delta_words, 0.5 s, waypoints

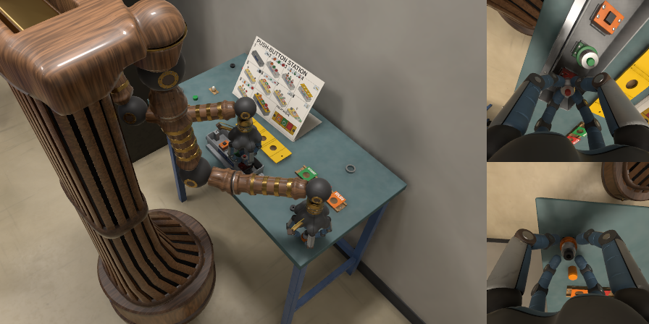R 248 1416 791, 0 100 0, 5 0 100, 50, tips 0 -35 179, 35 0 179, 0 35 179, -35 0 179. L 16 1388 1131, 0 100 0, -40 0 92, 24, tips 0 21 179, 22 0 179, 0 -22 178, -22 0 178. Base. Camera 1458, 1 78 62, 100 -1 0

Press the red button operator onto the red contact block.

R right 0 close 15t500507500i491500500m500491500r508500500 L up 2 open 4t500503500i503500500m500498500r498500500
